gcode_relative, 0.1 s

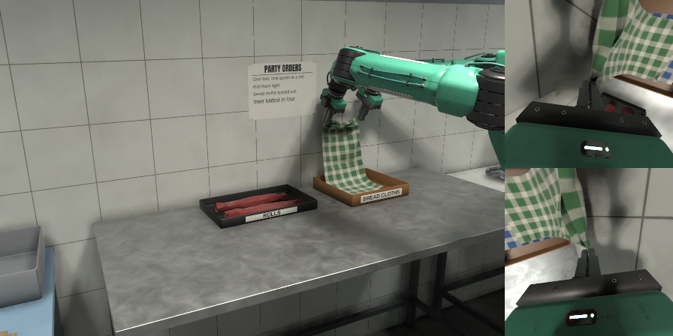R 848 -82 282, 46 -3 -89, 89 -5 46, 2. L 860 93 281, 47 -3 -88, -88 5 -47, 3. Base. Camera -490 1156 567, 85 -45 -27, -48 -88 -3

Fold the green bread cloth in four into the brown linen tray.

T1 G91 G1 X0.0 Y0.0 Z0.0 A0.0 B0.0 C0.0 S4.1
T2 G91 G1 X0.3 Y-0.1 Z0.3 A0.0 B0.0 C0.0 S4.3
